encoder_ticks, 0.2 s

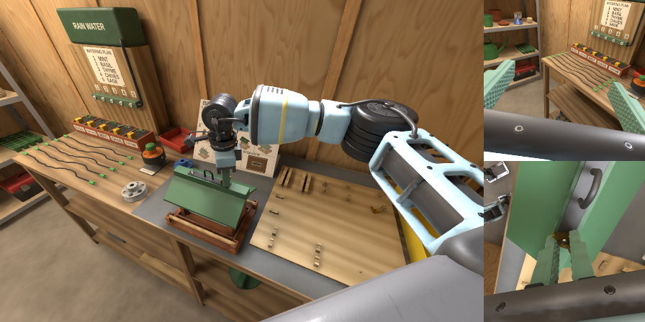R joints 103 22 -93 85 -86 89 -21, 494 -92 211, 0 0 -100, 99 -11 0, 14. L joints 2 40 74 139 -113 79 -7, 285 556 436, 98 19 -9, 17 -97 -17, 110. Torso joints 515. Base. Head -16 38. Camera 98 -25 592, 76 -22 -62, -28 -96 0
3217,2300,991,3012,1073,3065,1806,14,2075,2503,2894,3629,764,2951,1974,110,515,0,0,2048,1862,2481

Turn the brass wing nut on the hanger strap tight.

3222,2300,984,3012,1079,3058,2102,0,2075,2503,2894,3628,764,2951,1973,110,515,0,0,2048,1862,2481
